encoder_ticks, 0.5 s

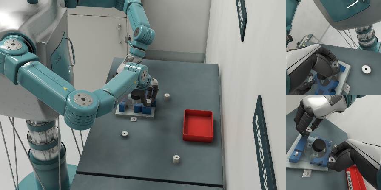R joints 80 35 -88 103 72 -50 7, 471 -43 72, 0 -1 -100, 45 90 -1, 17, tips 16 31 124, 24 62 125, 6 63 125. L joints 83 33 -92 103 108 -62 -59, 369 46 72, 0 1 -100, 50 86 1, 17, tips 15 -31 124, 24 -63 125, 6 -62 125. Torso joints 344. Base. Camera 600 -1296 1062, -9 79 -61, 99 12 0
2960,2444,1046,3221,2865,1482,2122,17,16,31,124,24,62,125,6,63,125,2996,2419,998,3219,3282,1345,1382,17,15,-31,124,24,-63,125,6,-62,125,344,0,0,2048

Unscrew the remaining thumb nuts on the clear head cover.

2956,2319,1102,2919,3292,1257,1290,1,16,47,119,23,55,123,6,57,123,2983,2522,967,3457,2785,1493,2216,2,17,-46,119,22,-57,124,6,-56,122,344,0,0,2048
